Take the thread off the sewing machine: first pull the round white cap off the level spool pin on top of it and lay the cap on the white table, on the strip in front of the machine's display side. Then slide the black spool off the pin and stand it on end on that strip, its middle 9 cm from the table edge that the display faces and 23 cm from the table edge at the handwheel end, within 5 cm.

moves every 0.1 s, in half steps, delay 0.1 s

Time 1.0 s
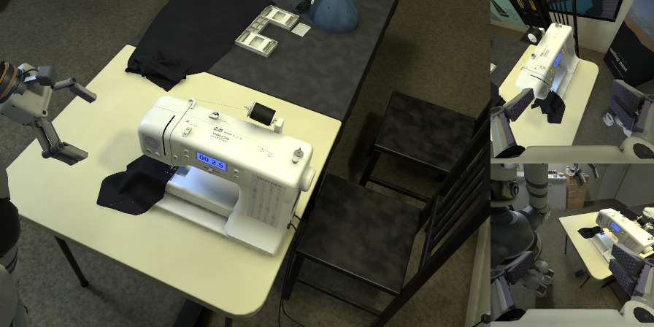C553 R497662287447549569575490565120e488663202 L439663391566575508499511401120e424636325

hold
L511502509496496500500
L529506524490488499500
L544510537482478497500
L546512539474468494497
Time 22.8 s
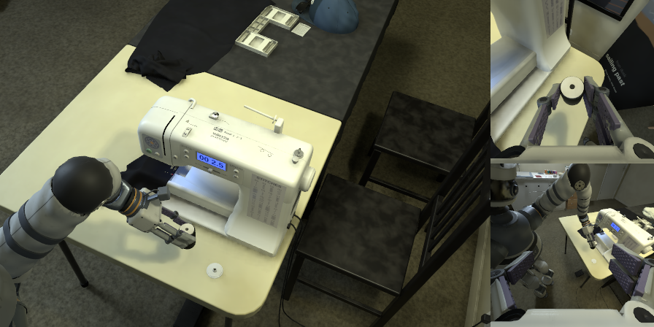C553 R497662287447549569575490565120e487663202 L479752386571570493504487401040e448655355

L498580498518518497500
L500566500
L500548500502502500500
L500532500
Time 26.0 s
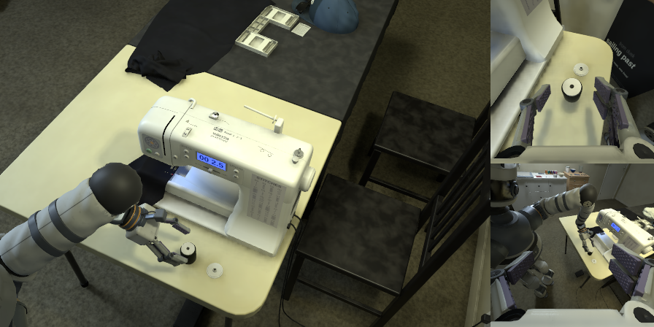C553 R497662287447549569575490565120e488663202 L475766386571570492489500401075e454667362

L488430501
L492442502
L496460502
L498478500
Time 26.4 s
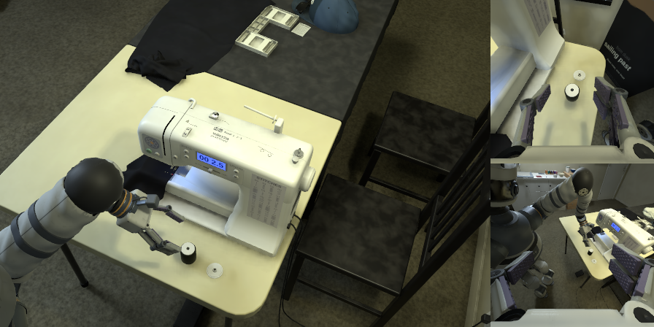C553 R497662287447549569575490565120e488663202 L473752387571570492489500401075e449656356

hold
L500500500
hold
hold
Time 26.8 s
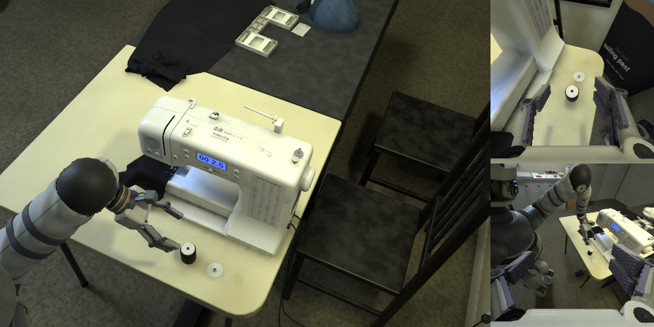C553 R497662287447549569575490565120e488663202 L472749387571570492489500401075e448654354

hold
hold
hold
hold
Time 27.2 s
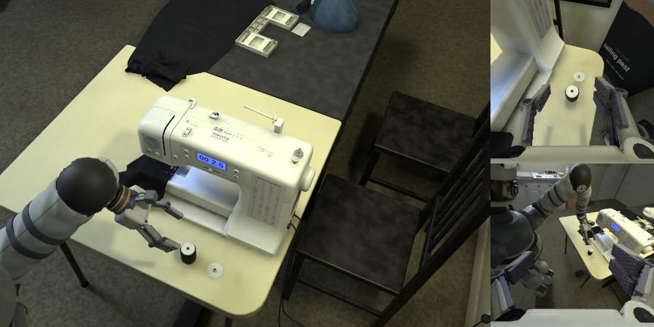C553 R497662287447549569575490565120e488663202 L472749387571570492489500401075e448655354

hold
hold
hold
hold
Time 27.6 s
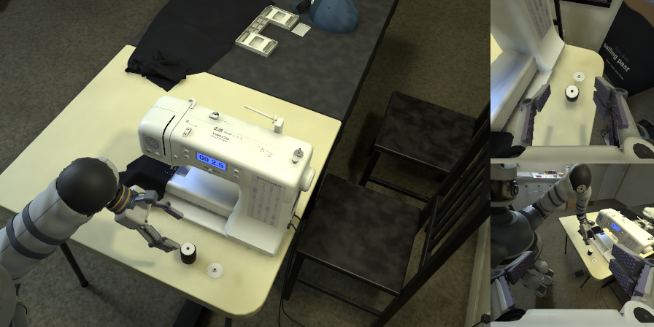C553 R497662287447549569575490565120e488663202 L472749387571570492489500401075e448655354

done
